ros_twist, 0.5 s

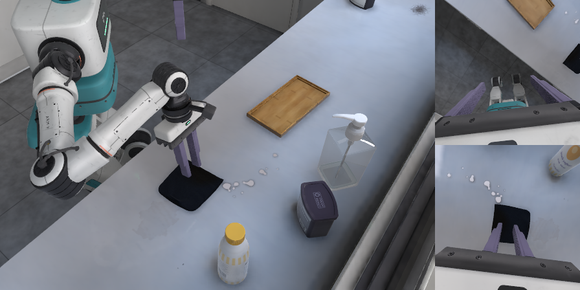R 365 -446 64, 11 -14 -98, -67 -74 4, 31. L 369 -51 242, 0 0 -100, 0 -100 0, 128. Camera 365 -1037 816, 8 66 -75, 99 -12 0

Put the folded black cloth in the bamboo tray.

right_twist: {linear: {x: 0.004, y: 0.005, z: 0.002}, angular: {x: -0.01, y: -0.01, z: 0.02}}
right_gripper: {position: 0.031}
left_twist: {linear: {x: 0.000, y: 0.000, z: 0.000}, angular: {x: 0.00, y: 0.00, z: 0.00}}
left_gripper: {position: 0.128}
